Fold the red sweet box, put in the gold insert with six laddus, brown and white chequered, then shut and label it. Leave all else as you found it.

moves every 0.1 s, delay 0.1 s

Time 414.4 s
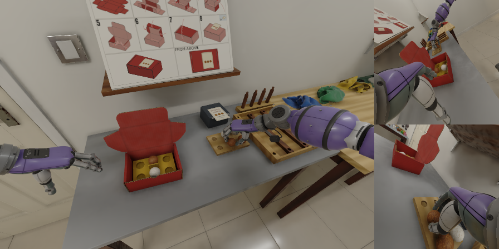C542 R546622357485599508412483543032t516522624i524568625m507569625r490540563e601552282 L416596299507600504418508443096t515512623i524394624m506394625r490460567e372528218 E485542

R491462494499500500500r500500497
R478466486497500500500
R466477477496500500500m500494499r500501497e504486499 L500500500
R459485472496500500500e501489502
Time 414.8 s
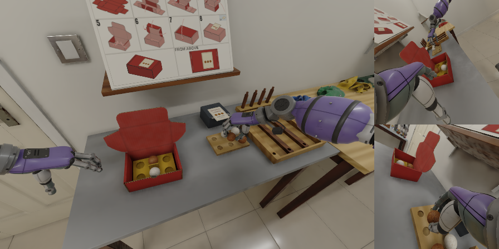C542 R541610354485599506412484544031t515522624i523568625m506568625r490540559e604546281 L416596299507600504418508443096t515512623i524394624m506394625r490460567e371528219 E485542

R457487472496501501500
R457489471495501501500r500501499
R457489471495501500500
R458489472495500500500
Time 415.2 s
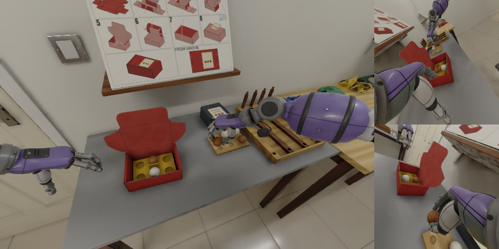C542 R523604342485599501412486546031t515522624i523568625m506568626r490541557e604543282 L416596299507600504418508443096t515512623i524394624m506394625r490460567e372527219 E485542

R458489473495500501500m500494498r500501499
R456491475495501500500e482501519
R454494479495501500500e476503523
R451498483495501500500e469507526
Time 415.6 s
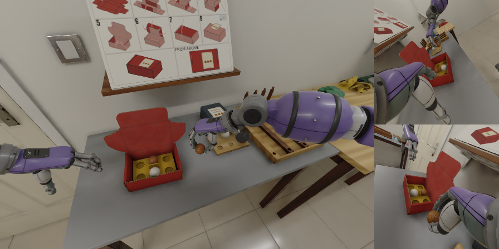C542 R504600330485599494412490547031t515522624i523568625m506568626r490543556e598544289 L416596299507600504418508443096t515512623i524394624m506394625r490460567e371527219 E485542

R450502487495501500500e465510526
R450503489496500501500
R450504490496500501500
R449503489496501500500
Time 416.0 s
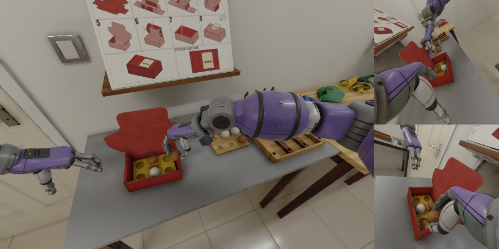C542 R482600323485598487413493548031t515522624i523568625m506568626r490543556e583548300 L416596299507600504418508443096t515512623i524394624m506394625r490460567e372527219 E485542

R450504489496501500500
R450507490496501500500e453509514
R454513491496501500500e456509509
R468528494e468516502
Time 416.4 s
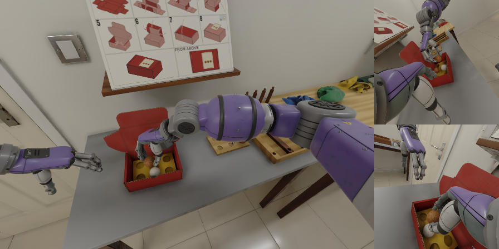C542 R461603318485597480413497550031t515522624i523568625m506568626r490543556e564553307 L416596299507600504418508443096t515512623i524394624m506394625r490460567e372527219 E485542

R486542497e484523495
R497538499e494520494
R500527499
R501515500
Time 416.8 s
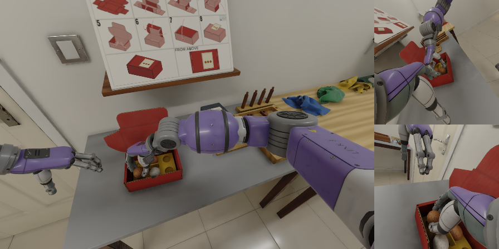C542 R451617317485596478413498550031t515522624i523568625m506568626r490543556e554560307 L416596299507600504418508443096t515512623i524394624m506394625r490460567e372528219 E485542

R500509500
hold
hold
hold
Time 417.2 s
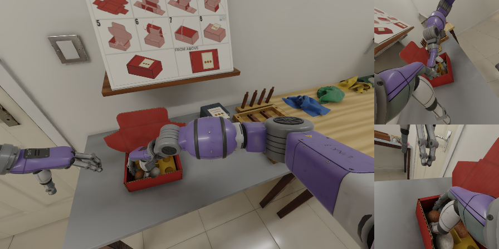C542 R451622316485596478413498550031t515522624i523568625m506568626r490543556e553563306 L416596299507600504418508443096t515512623i524394624m506394625r490460567e372528219 E485542

hold
Rt500508499i500496499m500495498
Rt500503500i500499500m500498500
Rt500499500i500501500m500501500
Rt500499500i500502500m500502500
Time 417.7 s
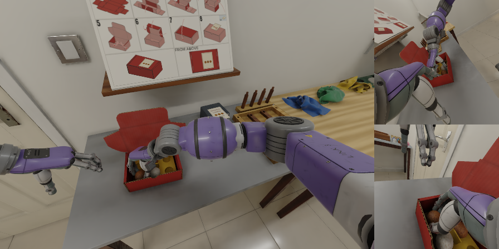C542 R451621317485597478413498550032t515521625i524568625m506568626r490543556e553563306 L416596299507600504418508443096t515512623i524394624m506394625r490460567e372528219 E485542

Rt500499500i500502500m500502500
Rt500498500i500503500m500502500
Ri500505500m500505500r500499502
Rt500499500i500504500r500499503
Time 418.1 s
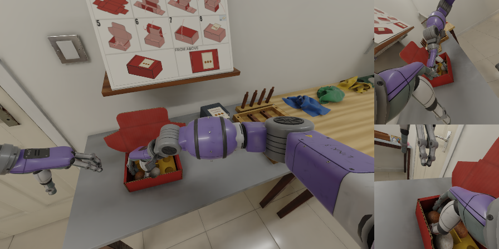C542 R451621317485597478413498550036t515519625i524571626m506571626r490543556e553563306 L416596299507600504418508443096t515512623i524394624m506394625r490460567e372528219 E485542

Rt500501500r500499505
Rr500499505
Rr500499505
Rr500499504
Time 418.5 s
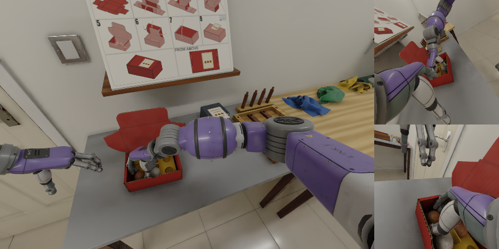C542 R451621317485597478413498550041t515519625i524574626m506575626r490541561e553563306 L416596299507600504418508443096t515512623i524394624m506394625r490460567e372528219 E485542

R501499500r500499503
R501494502
R502487503r500500501
R503479505
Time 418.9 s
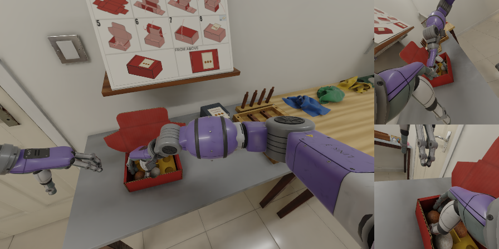C542 R452620317485597478414498550041t515519625i524574626m506575626r490540565e554562306 L416596299507600504418508443096t515512623i524394624m506394625r490460567e372528219 E485542

R504476505
R503484504
R501494501
hold
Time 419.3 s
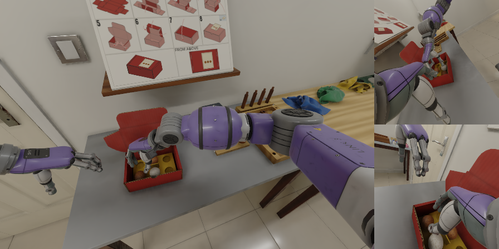C542 R453612319485597479414498550041t515519625i524574626m506575626r490540566e556558308 L416596299507600504418508443096t515512623i524394624m506394625r490460567e371528219 E485542

R500500500
R502499500t500498500i500502500m500502500
R514489500501500501500t500492500i500508500m500507500
R528480499503501501500t500488500i500512500m500511500
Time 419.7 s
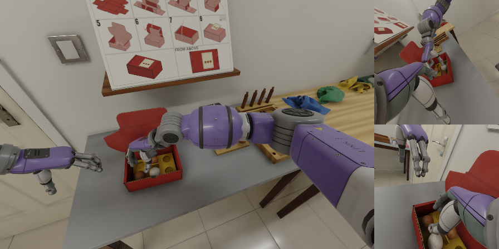C542 R453612319485597478413498550041t515519625i524575626m506575626r490540566e556558308 L416596299507600504418508443096t515512623i524394624m506394625r490460567e372528219 E485542

R541486498504501501500e542488492
R550497498504501502500e549491485
R552503498504501502500
R551503499505500502500
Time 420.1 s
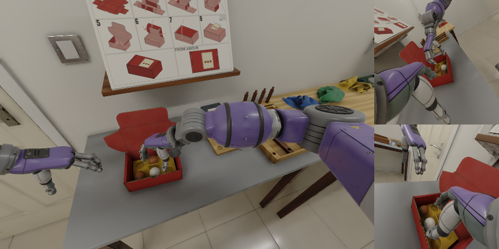C542 R470606318482597484414493551063t515508625i524586626m506586626r490540566e573554304 L416596299507600504418508443096t515512623i524394624m506394625r490460567e372528218 E485542

R550503505505500501500
R549504513505501501500
R545504523505501502500
R540504532505501502500
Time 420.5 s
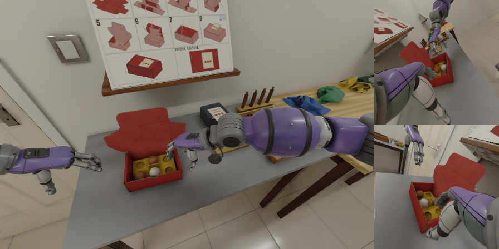C542 R494608322479598494415485551064t515507625i524587626m506586626r490540566e596549290 L416596299507600504418508443096t515512623i524394624m506394625r490460567e372528219 E485542

R537503536505501502500e514487489
R536503537505501502500
R537503537506501501500
R537504537506501501500
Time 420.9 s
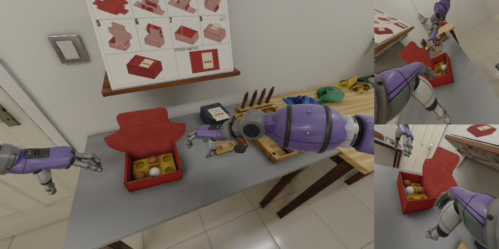C542 R508609336476597500417479551064t515507625i524587626m506586626r490540566e600546286 L416596299507600504418508443096t515512623i524394624m506394625r490460567e372528219 E485542

R536503536506500502500
R537503537506500502500
R536503536505501502500
R536503537505501502500
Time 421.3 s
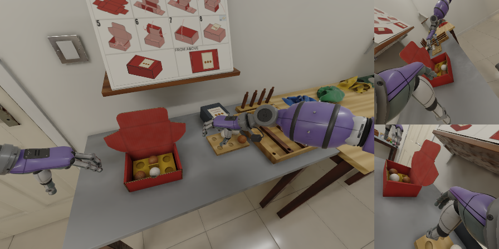C542 R525610352474596509418473550064t515507625i524587626m506586626r490540566e602548283 L416596299507600504418508443096t515512623i524394624m506394625r490460567e372528219 E485542

R536504537506501501500
R533504533506501501500
R521502520
Re498499503
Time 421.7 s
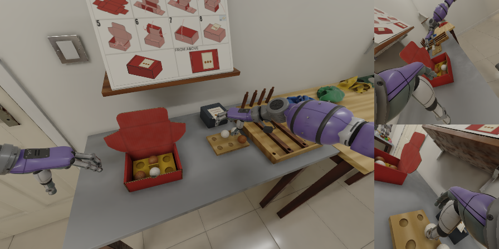C542 R540612368471594517419467549064t515507625i524587626m506586626r490540566e599554285 L416596299507600504418508443096t515512623i524394624m506394625r490460567e372528219 E485542

hold
hold
R500500500
hold
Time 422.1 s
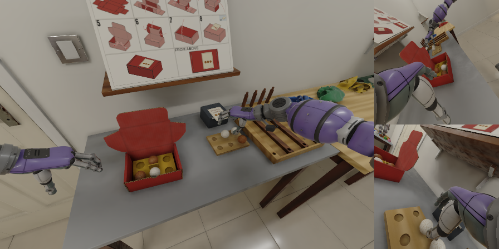C542 R542612370471594518419466549064t515507625i524587626m506586626r490540566e598553286 L416596299507600504418508443096t515512623i524394624m506394625r490460567e372528219 E485542

R500502501t500502500i500498500m500497500
R499512502t500504500i500496500m500495500
R498522502i500496500m500495500
R498523501t500504500i500495500m500494500
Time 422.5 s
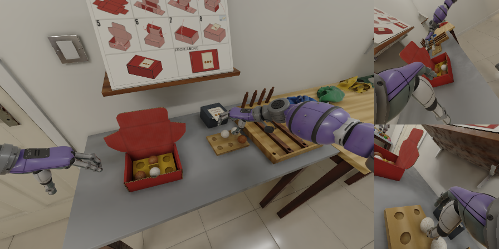C542 R542615371472594518419466549059t515509625i524584626m506583626r490540566e597555286 L416596299507600504418508443096t515512623i524394624m506394625r490460567e372528219 E485542

R499517500t500504500i500495500m500494500
R500511500t500504500i500495500m500494500
R500506500t500504500i500495500m500494500
R500503500t500504500i500495500m500494500
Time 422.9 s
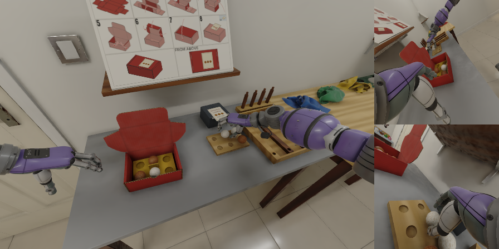C542 R541622371471594518419466548048t515514625i524578626m506576626r490540566e594559287 L416596299507600504418508443096t515512623i524394624m506394625r490460567e372528219 E485542

Rt500504500i500495500m500494500
Rt500504500i500495500m500494500
Rt500505500i500494500m500494500
Rt500500499i500494500m500494500
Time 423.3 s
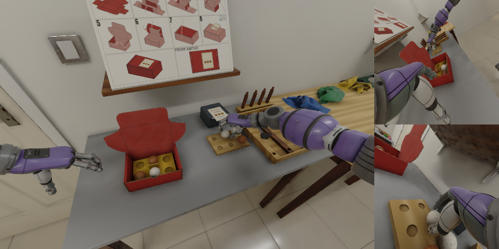C542 R541622371472594518419466549037t515518625i524571626m506568626r490540566e594560287 L416596299507600504418508443096t515512623i524394624m506394625r490460567e372528219 E485542

Ri500494500m500499499
Ri500494500
Rt500503500i500499500m500496499
Rt500508500i500498499m500494499r500500499
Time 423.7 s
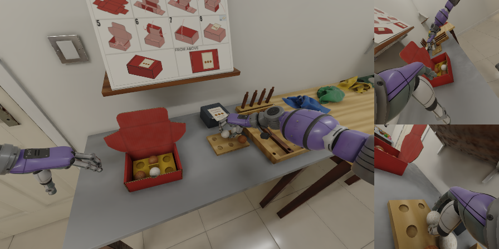C542 R541622371471594518419466549036t515516624i524566626m506567626r490540566e594560287 L416596299507600504418508443096t515512623i524394624m506394625r490460567e372528219 E485542

Rt500511499i499497498m500493498r500500497
hold
Ri499495499m500493498r500500497
R499497499r500500497
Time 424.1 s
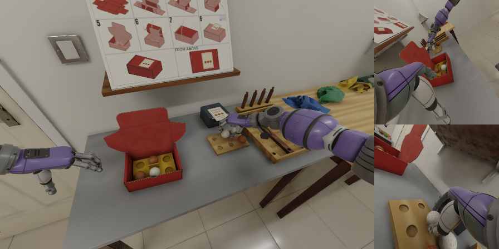C542 R541622371472594518419466549034t515518624i524566625m506566626r490540563e594560287 L416596299507600504418508443096t515512623i524394624m506394625r490460567e372528219 E485542

R496479496t501510499
R491462491i500496499r500500497e517475494
R480464479501500500500t501511499e520473490
R469477468501500500500t500513498i499496499r500501497e517479488
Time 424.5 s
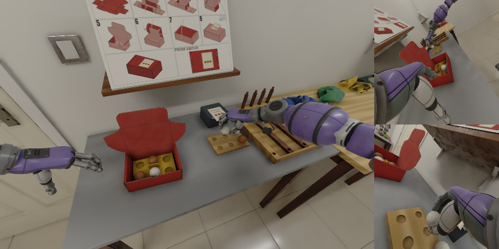C542 R538612368472594518419467549034t515517625i524566625m507566626r490540559e598554285 L416596299507600504418508443096t515512623i524394624m506394625r490460567e371528219 E485542

R464485462501500500500t500514498i499495499m499493498e513482490
R464489463501500499500e509484494
R466491466t501514498m500492497r500501499e504484500
R470491470e502484502
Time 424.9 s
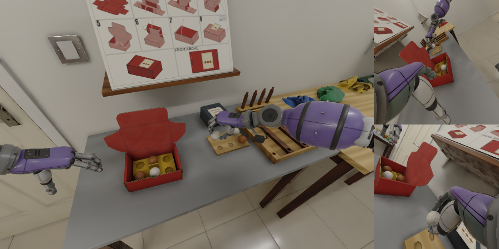C542 R523606352473594520419467548033t515518625i524566625m506566626r490541557e604546281 L416596299507600504418508443096t515512623i524394624m506394625r490460567e372527219 E485542

R472491470501499500500e500494501
R470492468r500501499
R468491468
R463492471501500500500
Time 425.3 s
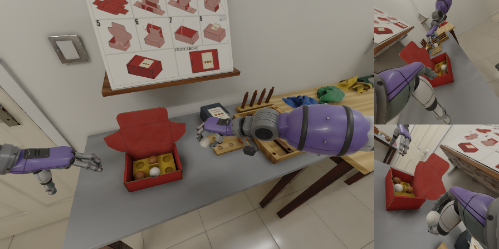C542 R510602339473594521418467547033t516518625i524566625m507566626r490543556e604543282 L416596299507600504418508443096t515512623i524394624m506394625r490460567e372528219 E485542

R456494473
R451497482501500500500
R447500490501500499500
R446502496502500499500e457525528
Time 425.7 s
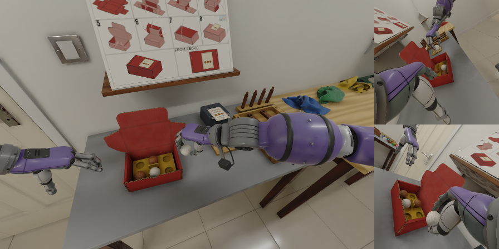C542 R490600329474594522418466546033t516518625i524566625m507566626r490543556e597552287 L416596299507600504418508443096t515512623i524394624m506394625r490460567e371528219 E485542

R446504497e453522526
R445503496501500500500e449521523
R447503496501500499500e449518518
R447506497502500499500e448517514
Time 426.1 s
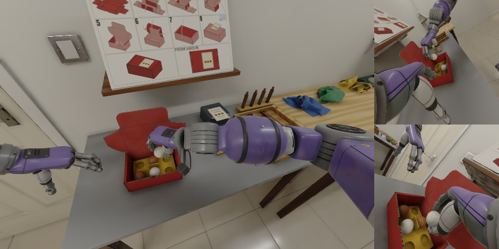C542 R467601327475594523418467546033t516518625i524566625m507566626r490543556e577562298 L416596299507600504418508443096t515512623i524394624m506394625r490460567e372527219 E485542

R450512498e450517508
R464528502e463519500
R481542506501500500500e479521492
R494540505e490519490
